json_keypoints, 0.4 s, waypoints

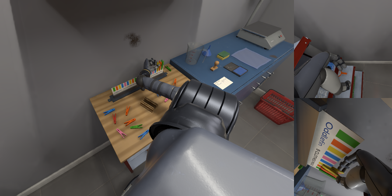R 413 -716 134, -40 -91 -7, 91 -40 5, 13, tips 15 29 125, 24 56 125, 7 58 126, -10 42 57, -22 41 52. L 551 350 211, 0 0 -100, -98 -19 0, 36, tips 15 -21 124, 24 -72 125, 6 -73 125, -10 -40 66, -21 -39 60. Base. Head -58 52. Camera 90 -64 664, 33 -53 -79, -85 -53 0
{"right": {"points": [460.5, -606.0, 143.1, 397.2, -708.9, 133.6, 427.8, -722.4, 135.4], "thumb": [15.2, 28.5, 125.3], "index": [23.7, 56.4, 125.5], "middle": [6.6, 57.6, 126.1], "ring": [-9.8, 42.4, 57.1], "little": [-22.1, 41.5, 51.9]}, "left": {"points": [550.4, 350.0, 331.3, 523.1, 344.4, 211.2, 578.4, 355.2, 211.3], "thumb": [15.2, -21.1, 123.9], "index": [23.7, -72.4, 125.1], "middle": [6.4, -72.6, 125.1], "ring": [-9.9, -40.4, 66.1], "little": [-21.1, -39.5, 59.7]}, "base": [0.0, 0.0, 0.000], "head": [-1.015, 0.903]}

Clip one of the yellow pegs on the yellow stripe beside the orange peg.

{"right": {"points": [460.7, -606.0, 144.0, 397.3, -708.9, 134.5, 427.9, -722.5, 136.3], "thumb": [15.2, 27.3, 125.2], "index": [23.8, 57.5, 125.4], "middle": [6.7, 58.7, 126.1], "ring": [-9.7, 42.9, 57.7], "little": [-21.9, 42.2, 52.1]}, "left": {"points": [550.5, 350.0, 331.2, 523.2, 344.4, 211.2, 578.4, 355.2, 211.3], "thumb": [15.3, -20.6, 123.9], "index": [23.7, -72.3, 125.0], "middle": [6.3, -72.7, 125.1], "ring": [-10.0, -40.5, 65.7], "little": [-20.7, -39.5, 59.7]}}
